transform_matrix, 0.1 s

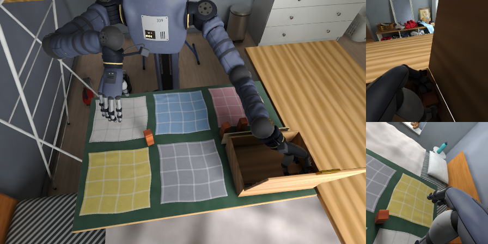R 580 -38 230, 0 0 -100, 100 0 0, 96, tips 15 -12 123, 21 106 124, 4 106 125, -13 107 122, -28 104 102. L 718 589 96, 53 23 -82, 22 -97 -13, 34, tips 15 -21 125, 24 -70 125, 7 -71 125, -10 -43 56, -22 -42 51. Base. Camera 1029 219 799, -57 -5 -82, -10 100 0
right matrix: 0.000 1.000 0.002 0.580 1.000 0.000 -0.002 -0.038 -0.002 0.002 -1.000 0.230; gripper: 0.096; thumb: 0.015 -0.012 0.123; index: 0.021 0.106 0.124; middle: 0.004 0.106 0.125; ring: -0.013 0.107 0.122; little: -0.028 0.104 0.102
left matrix: 0.819 0.217 0.531 0.718 0.107 -0.967 0.230 0.589 0.564 -0.131 -0.815 0.096; gripper: 0.034; thumb: 0.015 -0.021 0.125; index: 0.024 -0.070 0.125; middle: 0.007 -0.071 0.125; ring: -0.010 -0.043 0.056; little: -0.022 -0.042 0.051
base: 0.000 0.000 0.000

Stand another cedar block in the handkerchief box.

right matrix: 0.000 1.000 0.001 0.580 1.000 0.000 -0.003 -0.038 -0.003 0.001 -1.000 0.230
left matrix: 0.819 0.217 0.531 0.717 0.107 -0.967 0.230 0.589 0.564 -0.132 -0.815 0.110; gripper: 0.041; thumb: 0.015 -0.018 0.125; index: 0.024 -0.075 0.125; middle: 0.007 -0.075 0.125; ring: -0.010 -0.042 0.059; little: -0.022 -0.041 0.053
